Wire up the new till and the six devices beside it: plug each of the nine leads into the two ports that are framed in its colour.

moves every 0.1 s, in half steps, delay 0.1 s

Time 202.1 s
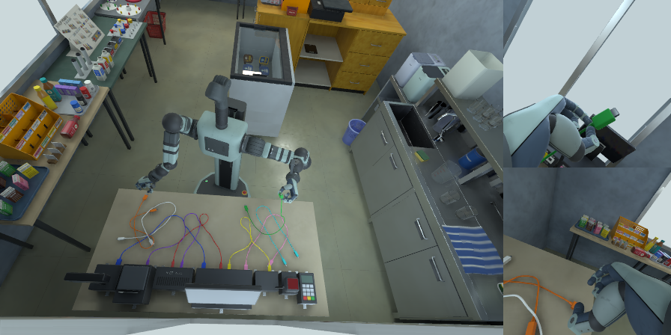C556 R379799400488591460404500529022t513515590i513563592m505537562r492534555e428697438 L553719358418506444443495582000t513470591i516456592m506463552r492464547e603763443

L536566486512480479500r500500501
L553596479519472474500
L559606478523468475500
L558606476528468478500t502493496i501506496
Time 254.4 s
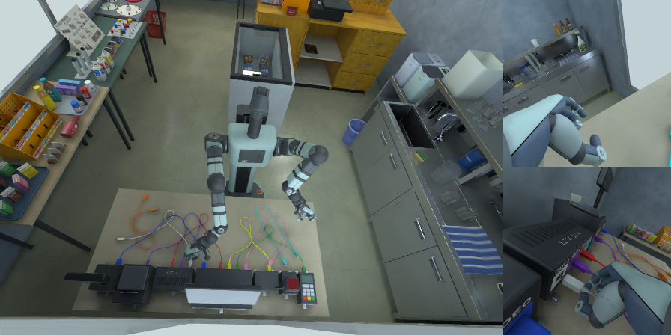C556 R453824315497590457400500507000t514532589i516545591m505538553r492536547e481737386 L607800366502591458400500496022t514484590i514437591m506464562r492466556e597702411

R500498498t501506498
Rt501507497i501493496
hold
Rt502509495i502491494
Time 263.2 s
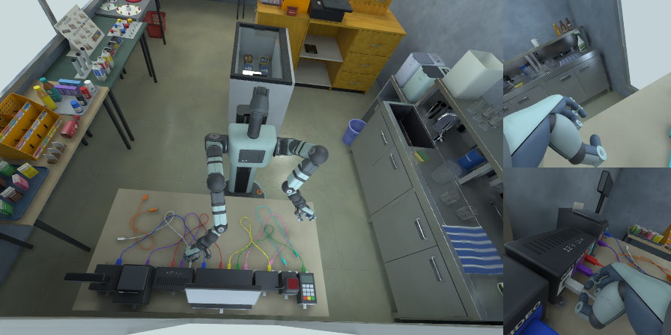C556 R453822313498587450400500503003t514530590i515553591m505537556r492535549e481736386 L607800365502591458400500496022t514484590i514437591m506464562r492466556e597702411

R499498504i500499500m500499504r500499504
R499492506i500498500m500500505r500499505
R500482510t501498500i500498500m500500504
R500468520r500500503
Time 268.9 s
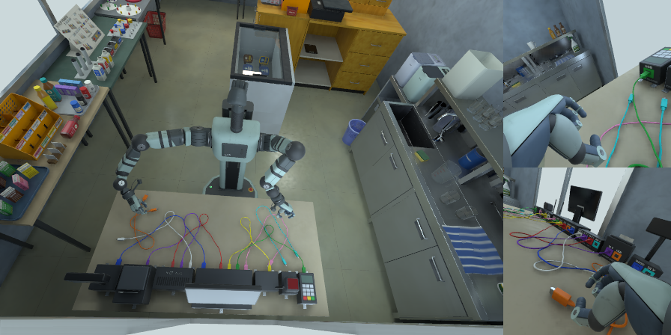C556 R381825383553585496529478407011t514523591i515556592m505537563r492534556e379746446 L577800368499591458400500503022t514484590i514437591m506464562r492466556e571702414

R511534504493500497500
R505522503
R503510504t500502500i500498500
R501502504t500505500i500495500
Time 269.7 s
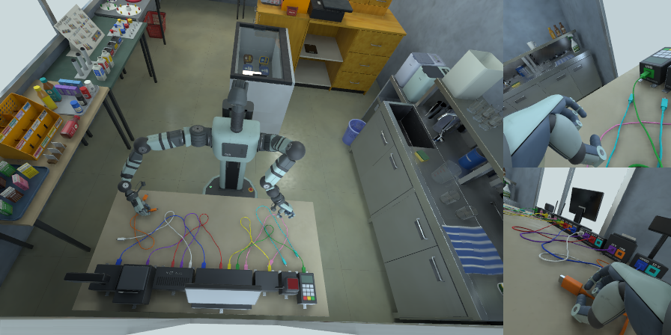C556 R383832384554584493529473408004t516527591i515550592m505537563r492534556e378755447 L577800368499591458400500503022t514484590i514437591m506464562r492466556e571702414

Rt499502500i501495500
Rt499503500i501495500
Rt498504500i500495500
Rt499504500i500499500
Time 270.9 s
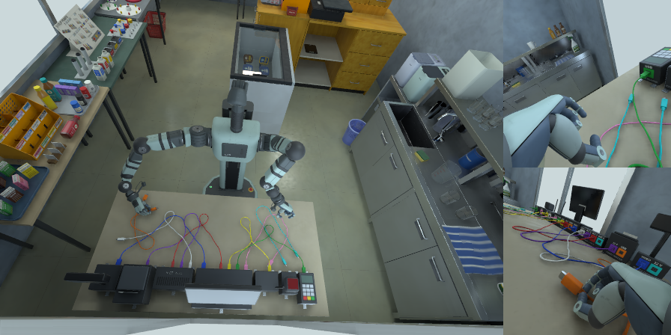C556 R385832384553585497529479407000t516530590i516543592m505537558r492534552e379751445 L577800368499591458400500503022t514484590i514437591m506464562r492466556e571702414

R530486516535500511500t500508496i502492495r500500498
R532482518542500514500t500507497i501493496m500500497r500500498
R533484520546500515500t500508496r500501498
R533488522546500515500m500500498r500501498
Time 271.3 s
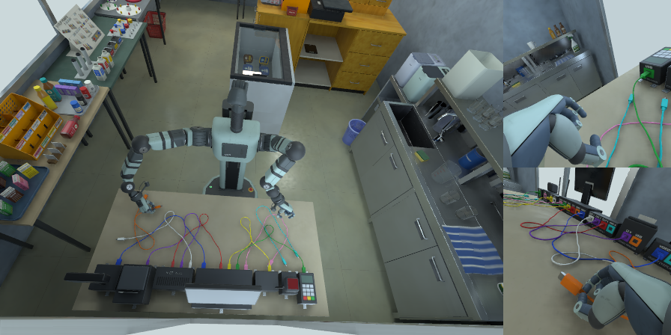C556 R390830388546587520529506405000t515530591i516543592m505537555r492534549e384738436 L578800368499591458400500503022t514484590i514437591m506464562r492466556e571702414

R533494522544500513500t500507497m500501498
R535500519546498513500r500501499
R533504520546498513500r500501499
R533506520544500513500
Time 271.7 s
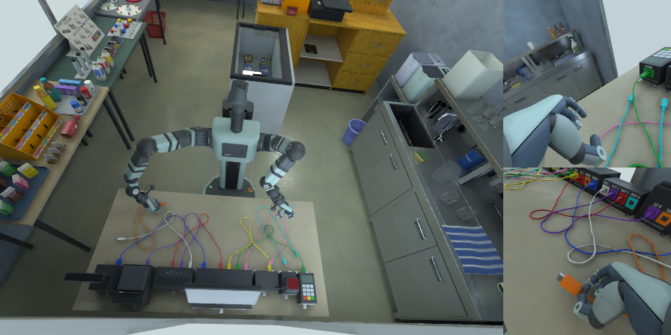C556 R397829394536577552526545415000t515530591i516543592m505538553r492536548e399726421 L577800368499591458400500503022t514484590i514437591m506464562r492466556e571702414

R532504518539500512500
R525504513530500508500
R516502509519500504500
R507500507509500502500t500504497i500498497m500500502r500500501
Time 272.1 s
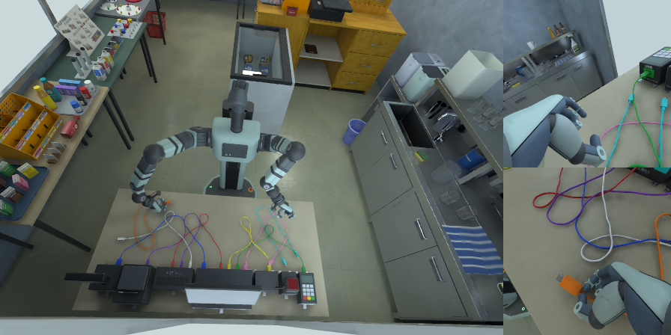C556 R402830397531565569522566428000t515530591i516543592m505538553r492536547e407726414 L578800368499591458400500503022t514484590i514437591m506464562r492466556e571702414

Rt500498499i499506499m500500505r500498505
Rt499493501i498512500m500499509r500499506
Rt499492501i498512500r500500506
Rt500494500i498513501m500500505r500499504
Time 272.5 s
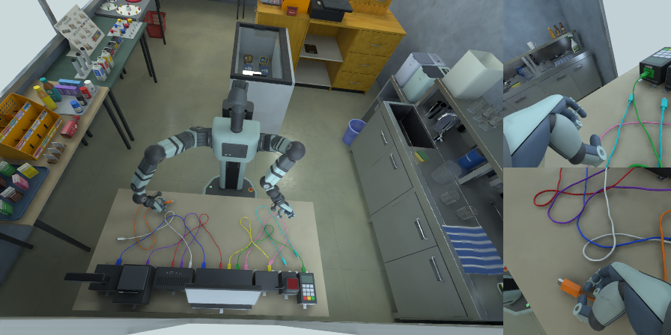C556 R402829398531565570522566429006t514524591i516549590m505536560r492535553e408726414 L578800368499591458400500503022t514484590i514437591m506464562r492466556e571702414

Rt500498499i498512501m500500503
Ri498512502m500500503
Ri498512503
R500498500i498513504m499501502
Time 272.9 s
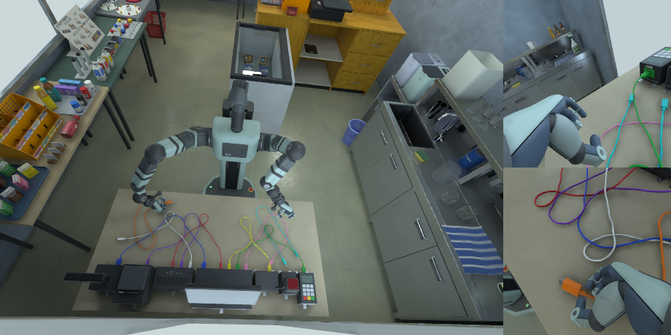C556 R402829398531565569522566428009t514522590i515552589m506536563r492533555e408726414 L578800368499591458400500503022t514484590i514437591m506464562r492466556e571702414

R500490500498500500500i497513504m499501501
R498484498489500496500i498512503m500500499
R496480499478500492500i498507502
R496478503465500491500i500498500
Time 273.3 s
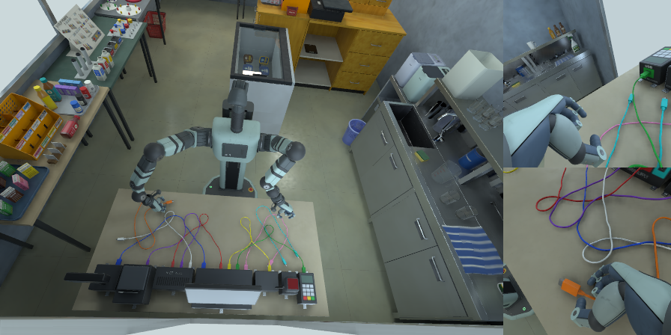C556 R402826397533570563524559423016t514522590i513565593m505537563r492533555e406722417 L577800368499591458400500503022t514484590i514437591m506464562r492466556e571702414

R496482503457500489500i501492499m500500499
R494484501454500487500
R494486499454500485500i501494499
R494490499454500485500
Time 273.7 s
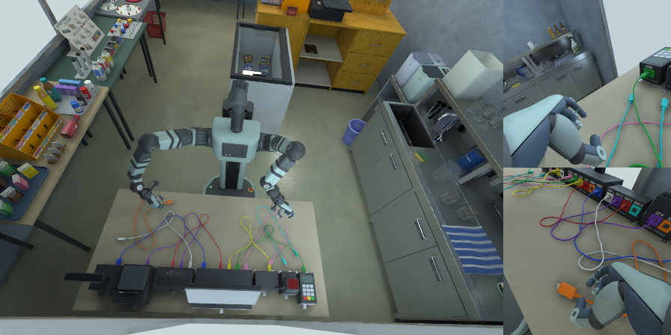C556 R401823396541584537528527408012t514522590i514558592m505536562r492533555e397720428 L577800368499591458400500503022t514484590i514437591m506464562r492466556e571702414

R494492501459500488500
R498492502470500492500
R500492502480500494500
R500496502489500498500
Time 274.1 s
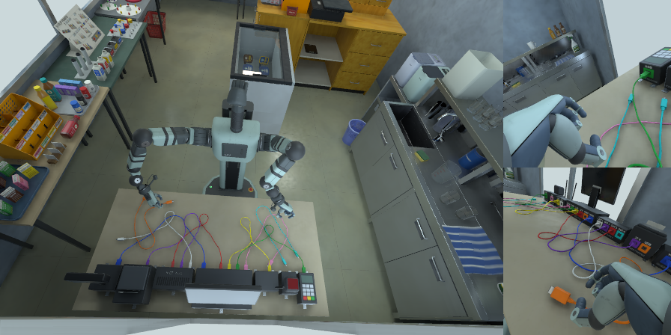C556 R400822396546587517529504404011t514523590i514556592m505536562r492533555e390723435 L577800368499591458400500503022t514484590i514437591m506464562r492466556e571702414

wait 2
R502498502
hold
R504498501
hold
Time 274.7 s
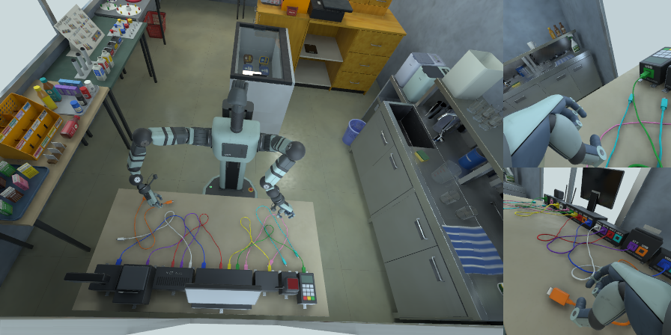C556 R400822395547587515529501404011t514523590i514556592m505536562r492533555e389724436 L577800368499591458400500503022t514484590i514437591m506464562r492466556e571702414

hold
hold
R503498504494500499500i500501500
R503498505484498499500
R504500507471496498500
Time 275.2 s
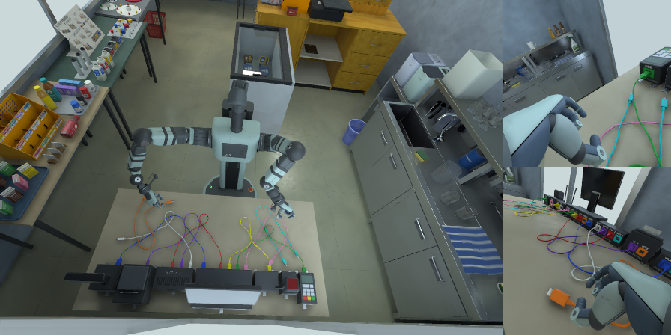C556 R400822395547587512530497405011t514523590i514557592m505536562r492533555e388725438 L577800368499591458400500503022t514484590i514437591m506464562r492466556e571702414

R506502507463496498500
R508510509463496499500
R512518510467498501500
R516524509480498500500
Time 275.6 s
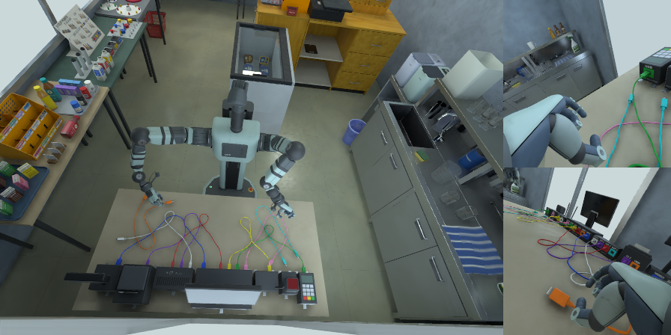C556 R401824396548587491533472410012t514523590i514557592m505536562r492533555e382733444 L577800368499591458400500503022t514484590i514437591m506464562r492466556e571702414

R516526509492498500500
R509520506
R505512503
R502506502
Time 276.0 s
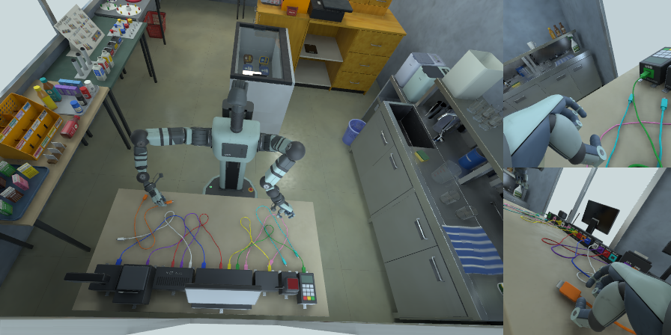C556 R404829397548586485533466412012t514523590i514557592m505536562r492533555e380738446 L577800368499591458400500503022t514484590i514437591m506464562r492466556e571702414

hold
R501498504498500500500
hold
hold
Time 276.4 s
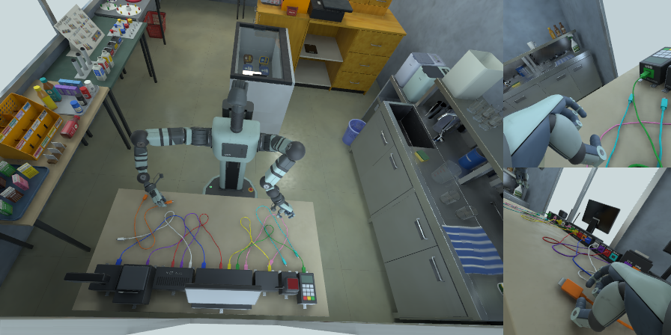C556 R404830397548586485533466412012t514523590i514557592m505536562r492533555e380739446 L577800368499591458400500503022t514484590i514437591m506464562r492466556e571702414

R500502498502500500500
R499508496
R500510498
R500510502
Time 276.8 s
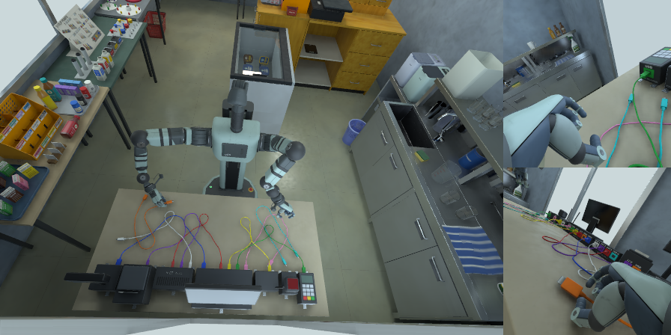C556 R403831396549586485533466412012t515522590i514557592m505536562r492533555e380740446 L577800368499591458400500503022t514484590i514437591m506464562r492466556e571702414

R502510502
R503510504t499501501i500498500
R503510504t499505501i500495500
hold
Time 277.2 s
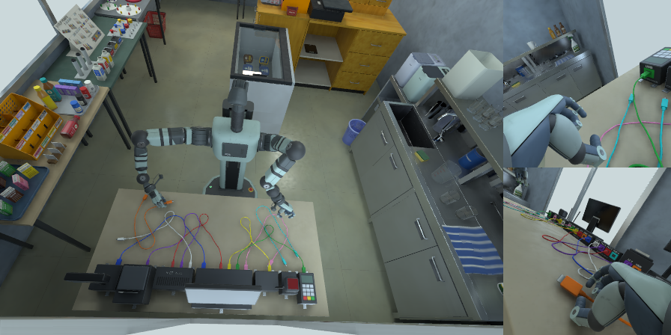C556 R403831396548586486534467412011t516523590i514557592m505536562r492533555e380740446 L578800368499591458400500503022t514484590i514437591m506464562r492466556e571702414

Ri501495500
Ri501495500
Ri501495500
Rt498502500i500495500
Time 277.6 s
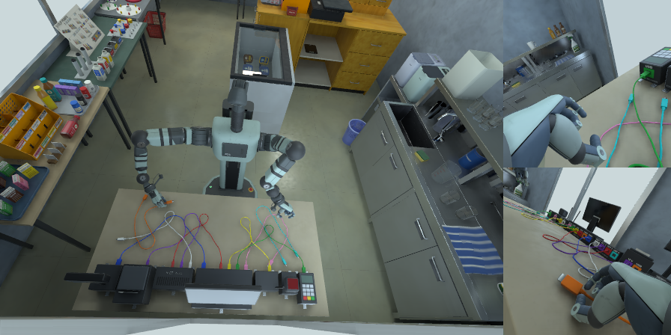C556 R403832397548587486534467412005t516527591i515551592m505536562r492533555e380740446 L577800368499591458400500503022t514484590i514437591m506464562r492466556e571702414

Rt498502500i500495500
Rt498504500i500495500
Rt498504500i501495499
R502506502t498500499i500499499
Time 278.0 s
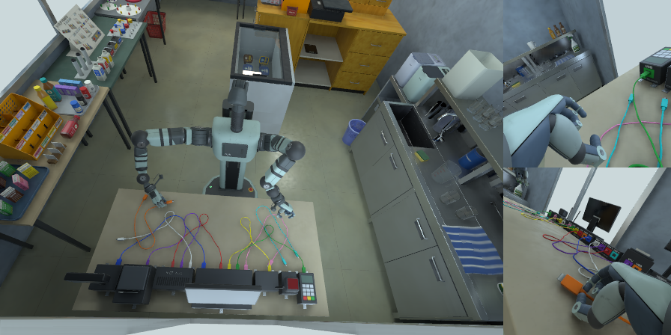C556 R403832397548587486534467412000t517528591i515546592m505536562r492533555e380740446 L577800368499591458400500503022t514484590i514437591m506464562r492466556e571702414

R502506502t498504498i501495497m500500499
Rt499508496i502491495m500500497r500500498
Rt499511495i502489493
R502504502i502490494m500500497r500500497
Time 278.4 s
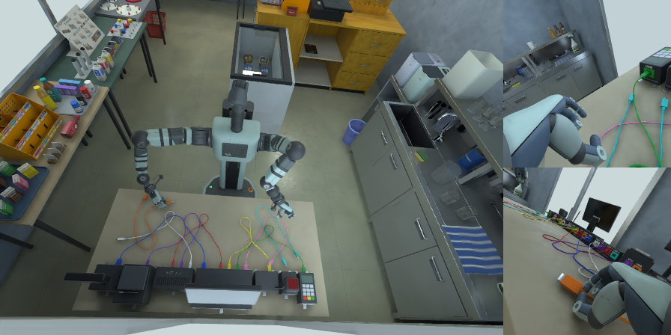C556 R403832397548586486533467412000t517530590i516544592m505536560r492533554e380741446 L578800368499591458400500503022t514484590i514437591m506464562r492466556e571702414

R502498502m500500497
R502488502r500500498
R502472502t499509496i501491495m500500497r500500498
R502460502t500506498i501494497r500500498
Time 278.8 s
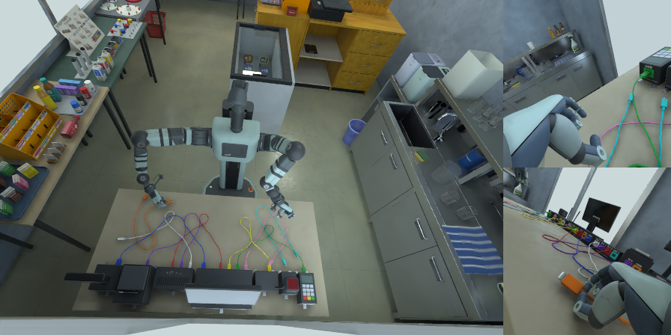C556 R403831396549586486533467412000t515530590i516544592m505536557r492534552e380738446 L577800368499591458400500503022t514484590i514437591m506464562r492466556e571702414

R502464502t500505498i501495497m500500497r500500498
R503476504i500495497r500501498
R502488502m500501498
hold
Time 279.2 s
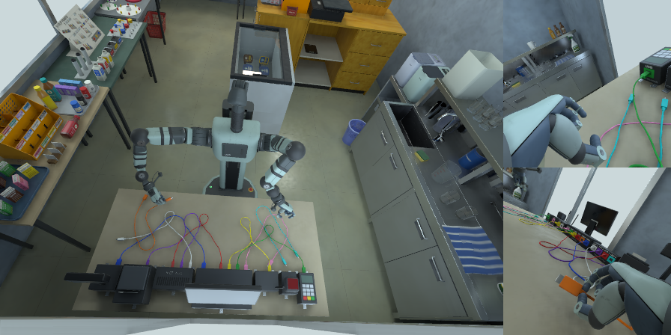C556 R403824397549586486533467412000t515529591i517544592m505536554r492534549e382734445 L578800368499591458400500503022t514484590i514437591m506464562r492466556e571702414

hold
Rr500501499
Re497500507
Re495500515
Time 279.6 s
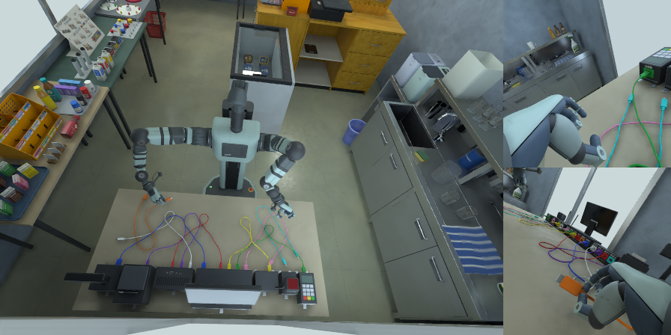C556 R403824396549586486533467412000t515530591i517544592m505537553r492535548e381733445 L577800368499591458400500503022t514484590i514437591m506464562r492466556e571702414

Re493500524
Re493500524
R504492501504502501500
R509480496511506502500
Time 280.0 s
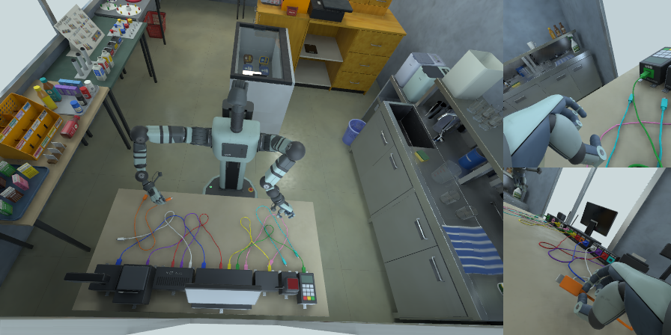C556 R403824397549586486533467412000t515530591i517544592m505537553r492535548e381732449 L577800368499591458400500503022t514484590i514437591m506464562r492466556e571702414

R518462488519512502500
R527444480527520505500
R537436474533530503500
R545438470533538501500t500507497i500494496
